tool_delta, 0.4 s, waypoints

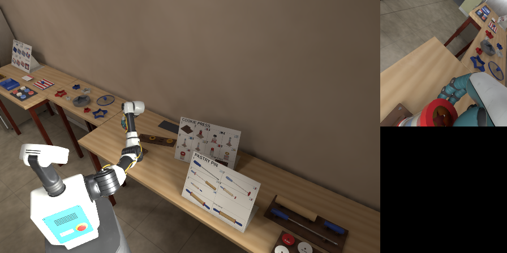R -476 1146 1381, 1 100 1, -89 0 46, 51, tips 14 15 124, 25 80 125, 6 80 125, -10 40 60, -21 40 54. Base. Camera 1380, -4 64 77, 100 6 0

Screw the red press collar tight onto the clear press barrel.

R499500508500501592485t505542487i497477495m500478493r500501498l500501497 B500500500
